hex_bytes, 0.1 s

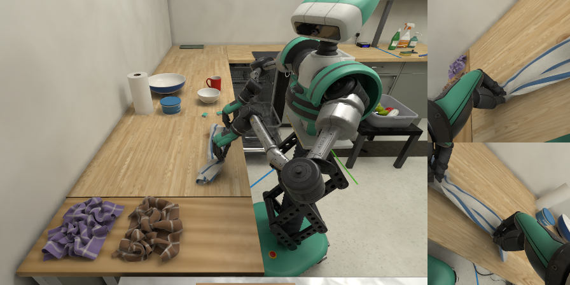R 77 576 970, 1 100 0, -100 1 -3, 0, tips 17 44 124, 21 57 125, 4 49 126, -12 48 122, -28 50 109. L 28 588 756, 0 100 0, 100 0 0, 0, tips 15 -37 126, 25 -48 125, 5 -49 126, -13 -47 122, -27 -49 109. Base. Camera 1557, -1 57 82, 100 1 0

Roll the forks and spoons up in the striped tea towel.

800800800800800800FFF800800800800800800800800800800800800800800800800800800800800800FFF7F38A684081A78D8267F378081A7F379A80D7FC7B6801800800800
